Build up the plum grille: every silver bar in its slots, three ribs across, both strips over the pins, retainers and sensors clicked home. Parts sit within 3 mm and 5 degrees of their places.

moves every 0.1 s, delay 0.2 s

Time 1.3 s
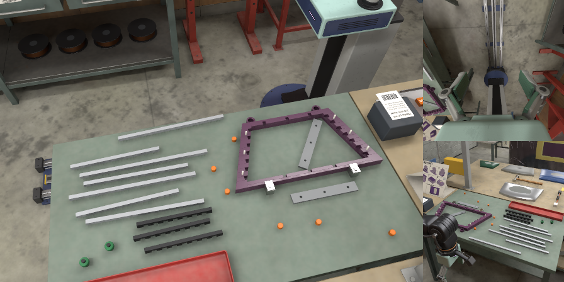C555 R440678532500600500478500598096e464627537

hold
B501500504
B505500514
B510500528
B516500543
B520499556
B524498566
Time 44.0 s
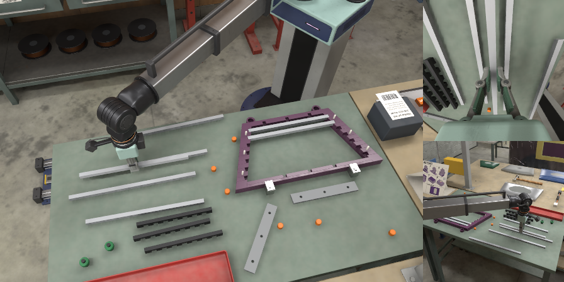C555 R446725387500600499479501598011e462667407

R567489518
R570493519
R570496519
R571498519
R571499519
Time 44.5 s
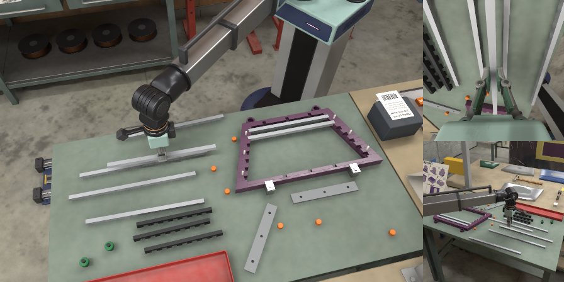C555 R471720393499600499479501598011e489663415

R571500519
R571500519
R570500519
R570500519
R570500519
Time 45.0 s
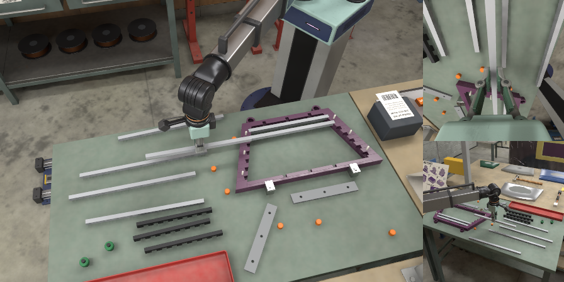C555 R498720400499600499479501598011e513663423

R570500519
R571500519
R571499519
R571499519
R570500519501499499500
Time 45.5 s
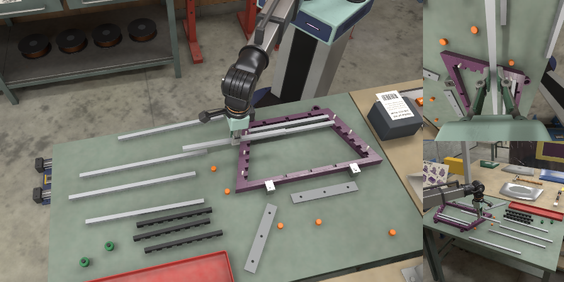C555 R525720407499600499479501598011e537663432

R570501519
R570502519
R568506518
R563510517
R551515514
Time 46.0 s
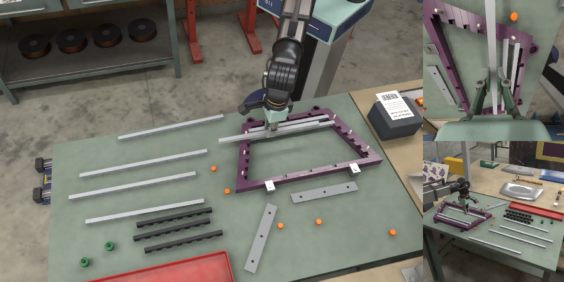C555 R549720413499600500479500598011e556663438

R538518511
R523514506
R512509503
hold
hold
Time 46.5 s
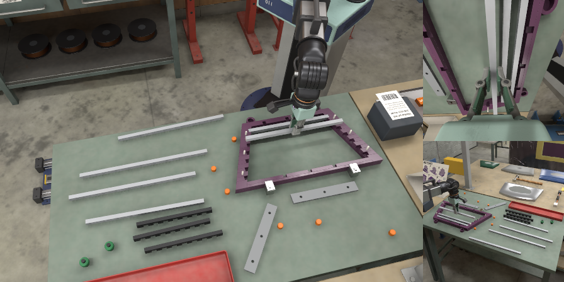C555 R569725419500600500479500598011e572668443

hold
hold
R500506500
R500512500
R500518500
R500521500
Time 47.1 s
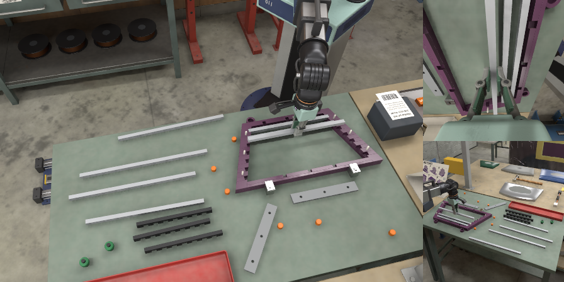C555 R570727419500600500478500598011e573669443

R500521500
R500519500
R500513500
hold
hold
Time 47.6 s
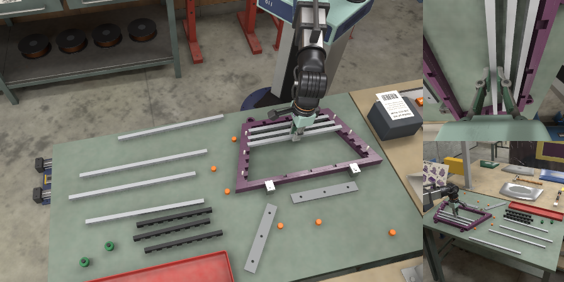C555 R570734419500600500478500598011e573674443

hold
hold
R500500500500500500514
R500500500500500500505
hold
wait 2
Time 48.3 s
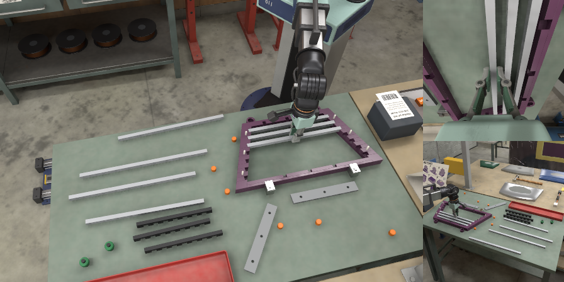C555 R570735419500600500478500598012e573676443

hold
R500488500
R499476499
R495463497
R487460493500500500508
R471466484
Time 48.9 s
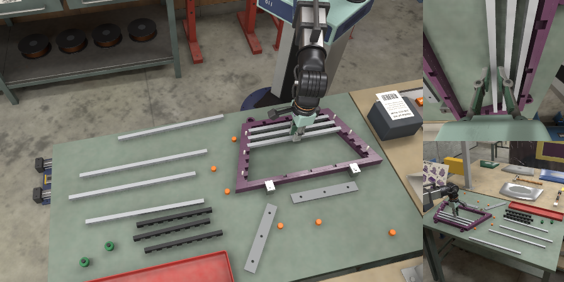C555 R569730419500600500478500598016e573671443

R455476475
R442487468
R437494464500501500500
R435498464
R434500464
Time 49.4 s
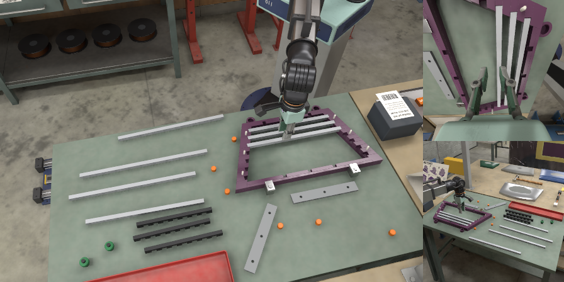C555 R554721410500600500479500598024e559664434

R433500464
R433500464
R433500463
R434500463
R434500463
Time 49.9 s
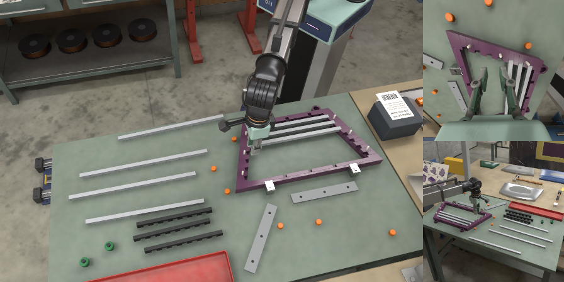C555 R531721398500600500479500598024e541664423

R434500464500501500500
R434500464
R433500464
R433500464
R433500463499501501500
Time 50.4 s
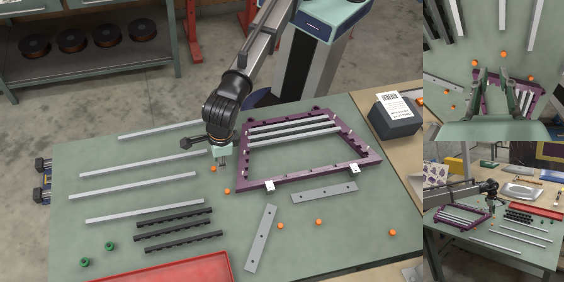C555 R506721384501600500480500598024e518664408

R433500463
R434500463
R434501464
R435503464
R437508466
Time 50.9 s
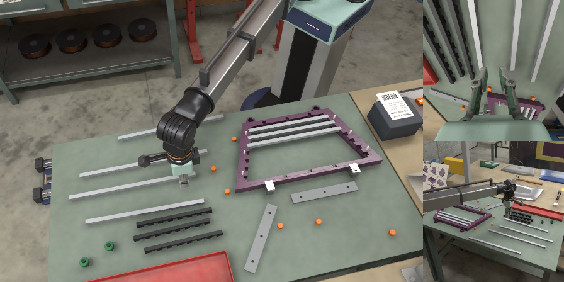C555 R478721368500600500481500598024e490664390

R442514468
R453520474
R466523481
R480518489
hold
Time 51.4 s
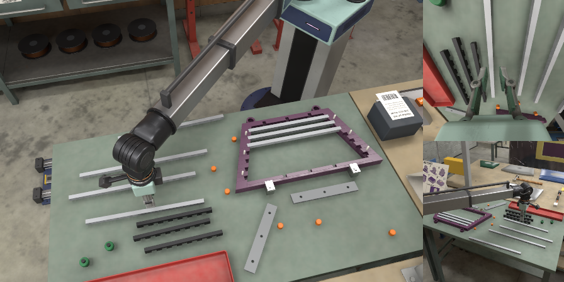C555 R457726357500600500481500598024e471668378

hold
R499501500500501500500
hold
hold
hold
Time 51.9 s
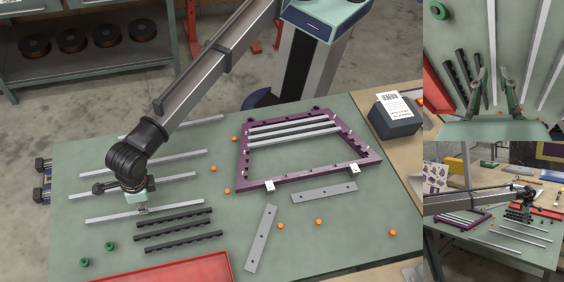C555 R455728356500600500481500598024e468671377

R500507500
R500513500
R500520500
R500522500
R500521500
R500519500
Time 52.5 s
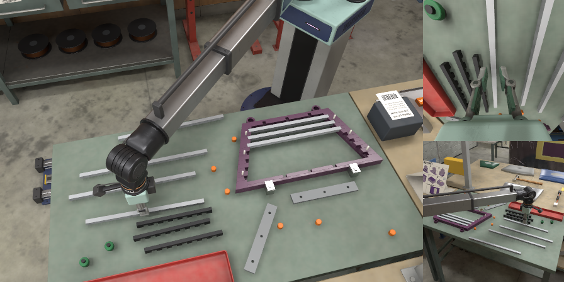C555 R455732356500600500482500598024e468675377

R500514500
hold
hold
hold
R500500500500500500476
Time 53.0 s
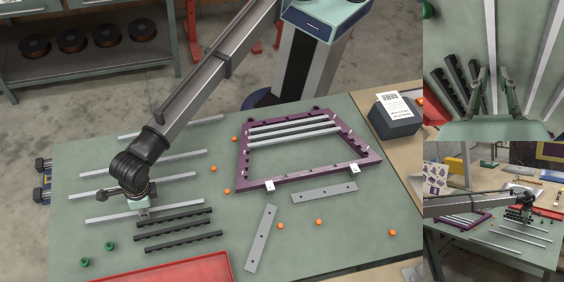C555 R455738356500600500482500598024e468679377

hold
hold
hold
hold
hold
hold
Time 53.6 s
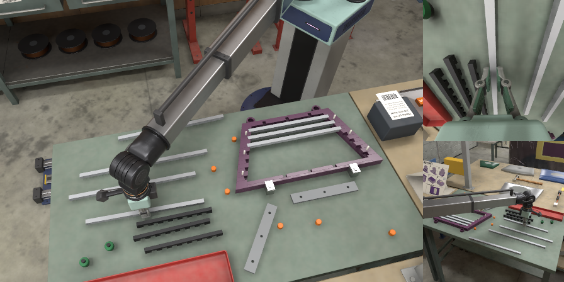C555 R455738356500600500482500598011e468679377

hold
R500487500
R500475500
R500464500
R500463500
R500472500
hold
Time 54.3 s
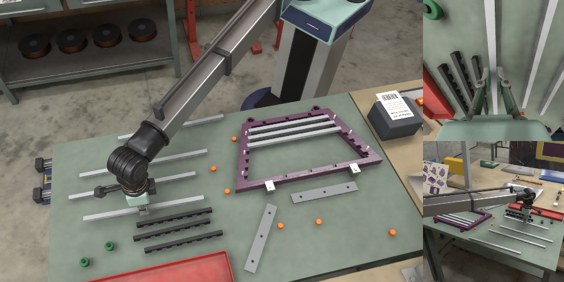C555 R455731356500600500482500598011e468675377

hold
hold
hold
R511494505
R523490511
R541485520
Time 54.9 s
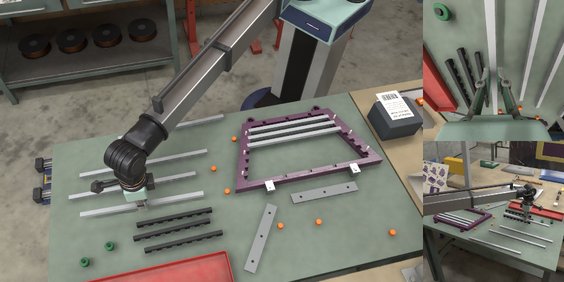C555 R455726356500600500482500598011e468668377

R555484527
R564486531500499500500
R569490533
R570494534
R571497535
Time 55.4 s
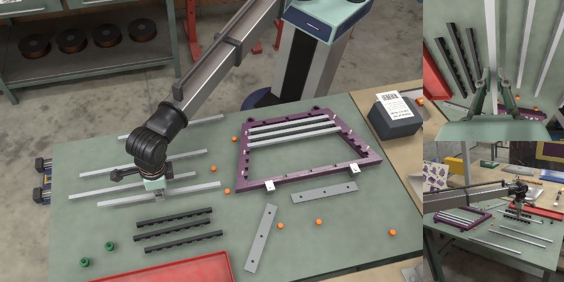C555 R469721363500600499481500598011e482664385

R571498535
R571499535
R571500535
R571500535
R571500535500499500500
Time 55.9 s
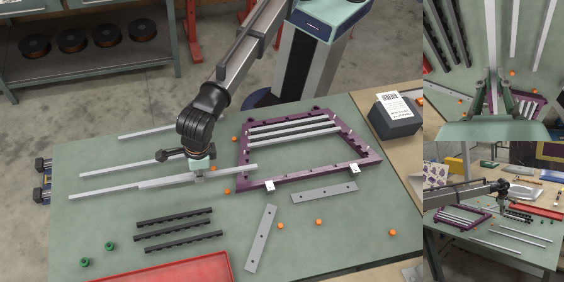C555 R496720376500600499481500598011e507663398

R571500535
R571500535
R571500535
R570500535
R571500535501499499500
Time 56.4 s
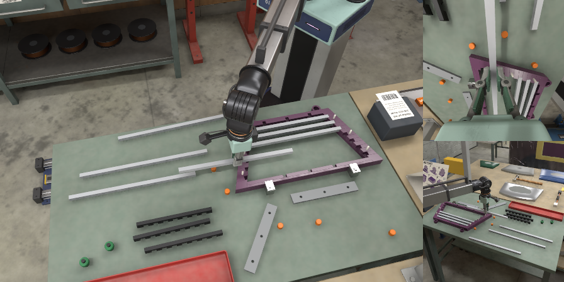C555 R523720389499600499480501598011e532663413

R571500535
R570501535
R568505534
R564509532
R554515526
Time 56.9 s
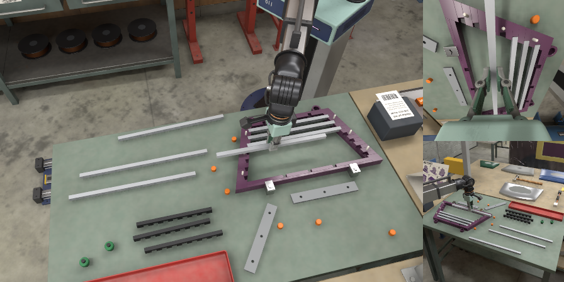C555 R550720402499600500479500598011e556663426

R541518520
R525515512
R513509506
hold
hold
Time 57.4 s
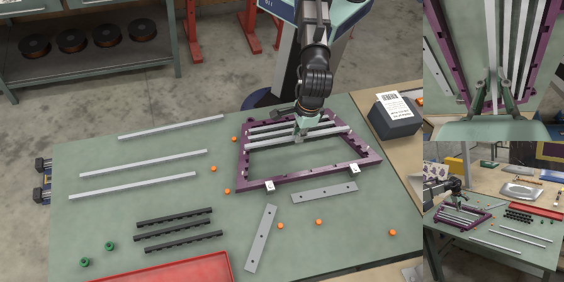C555 R570725411500600500479500598011e573667436

hold
hold
R500507500
R500513500
R500519500
R500521500
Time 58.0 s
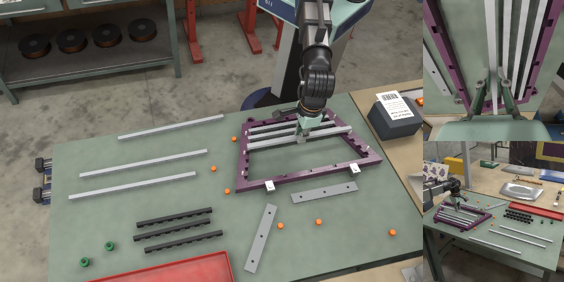C555 R571727412500600500479500598011e574669437

R500520500
R500519500
R500513500
hold
hold
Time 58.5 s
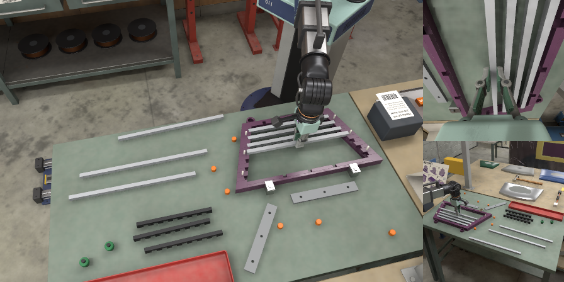C555 R571733412500600500479500598011e574674437

hold
R500501500500500500515
R500501500500500500505
hold
hold
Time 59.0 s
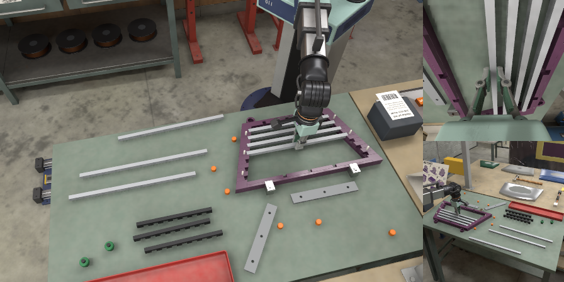C555 R571735412500600500479500598012e574676437

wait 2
R500488500
R499476500
R494464501
R487460503500499500508
R469466506
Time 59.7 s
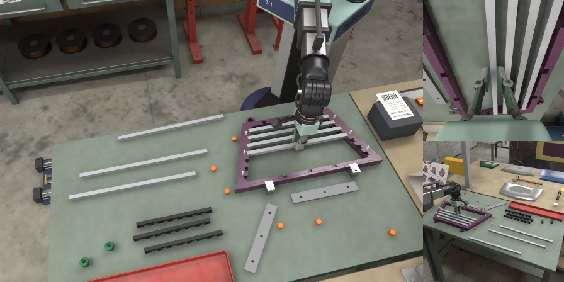C555 R571733412500600500479500598016e574674437

R453475509
R438486512
R431493513
R429498514500499500500
R428500514
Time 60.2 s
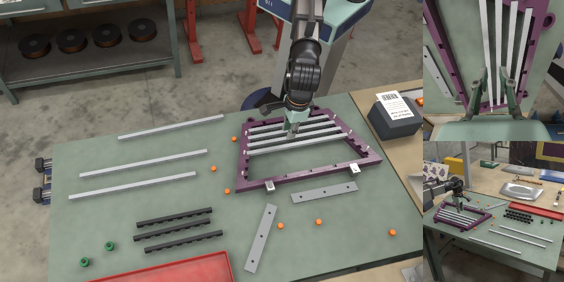C555 R557721415500600500478500598024e559664440

R428500513500499501500
R428500513500499501500
R428500514
R427500514500499501500
R427500514
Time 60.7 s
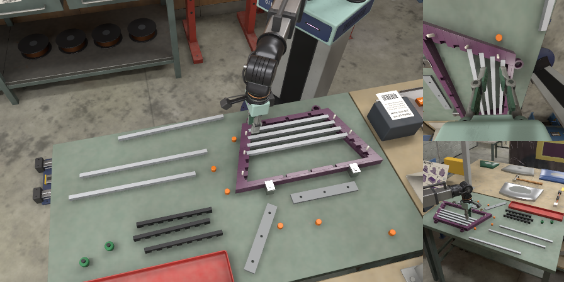C555 R532721419501600500477500597024e541664443

R427500514
R428500514500499501500
R428500514
R428501514
R428503513500499500500
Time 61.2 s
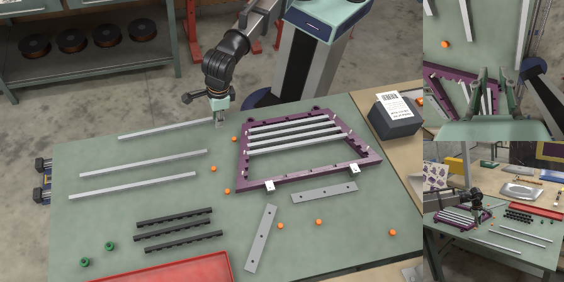C555 R505721425500600500476500597024e517664446

R431508513
R437514512
R450520510
R464523507
R479518504
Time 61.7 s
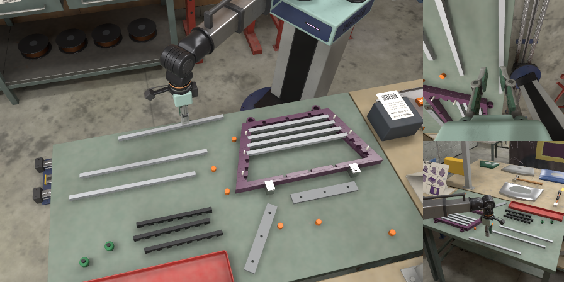C555 R478722430501600499475501597024e494665449

hold
R496504501
hold
hold
R500507500
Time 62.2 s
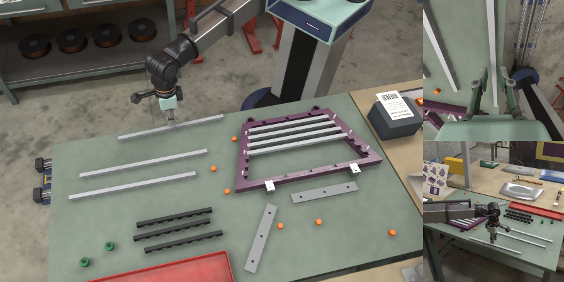C555 R469728432500600499475501597024e485670450

R500513500
R500519500500499500500
R499522500
R499522500
R499520500
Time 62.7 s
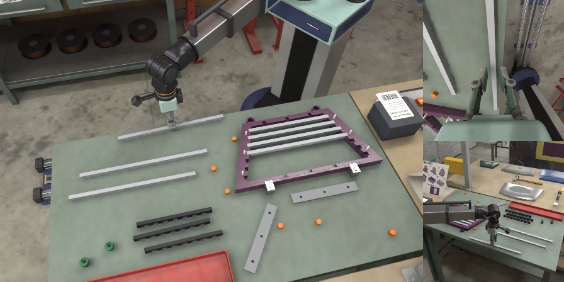C555 R468732432500600499475501597024e485673450

R500514500
hold
hold
hold
R500500500500500500476
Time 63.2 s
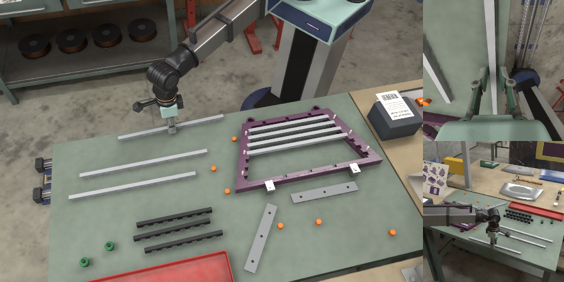C555 R468738432500600500474501597024e485679450

hold
hold
hold
hold
hold
hold
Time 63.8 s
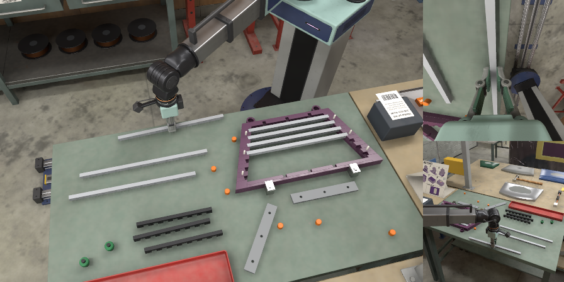C555 R468738432500600500474500597011e485679450

hold
R500487500
R500474500
R500464500
R500463500
R500472500
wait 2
